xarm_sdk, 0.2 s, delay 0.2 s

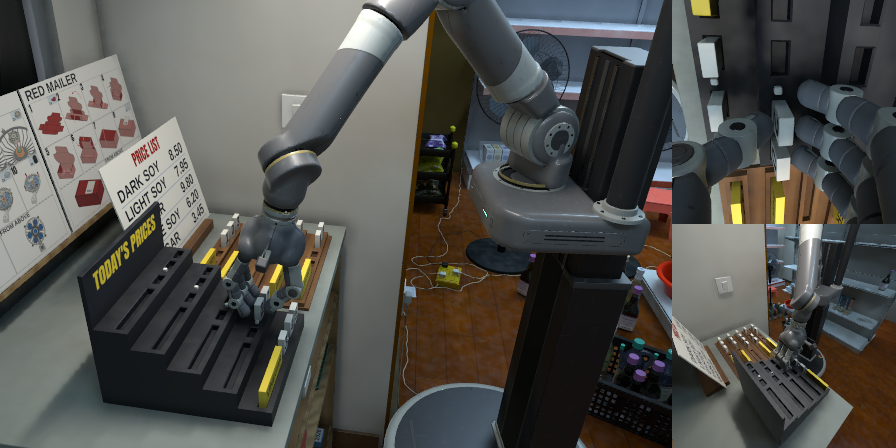R 598 251 945, 20 -3 -98, 97 -15 20, 17, tips 0 -21 176, 30 19 178, 0 19 178, -30 18 178. Base. Camera 478 1088 1541, -1 -89 -46, -100 -1 4
arm.set_servo_cartesian([598.4, 250.9, 945.5, 168.6, 0.0, 81.3])
arm.set_gripper_position(93)
arm.move_thumb(0.0, -20.8, 176.0)
arm.move_index(30.3, 18.8, 177.9)
arm.move_middle(0.0, 19.2, 178.2)
arm.move_ring(-30.3, 18.1, 177.8)
base.move(0.0, 0.0, 0.0)

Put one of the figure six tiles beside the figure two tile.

arm.set_servo_cartesian([590.4, 219.1, 963.9, 168.5, -0.1, 81.3])
arm.set_gripper_position(95)
arm.move_thumb(0.0, -21.0, 175.9)
arm.move_index(30.3, 19.1, 177.9)
arm.move_middle(0.0, 19.2, 177.7)
arm.move_ring(-30.3, 18.0, 177.8)
base.move(-0.2, 0.0, 0.0)
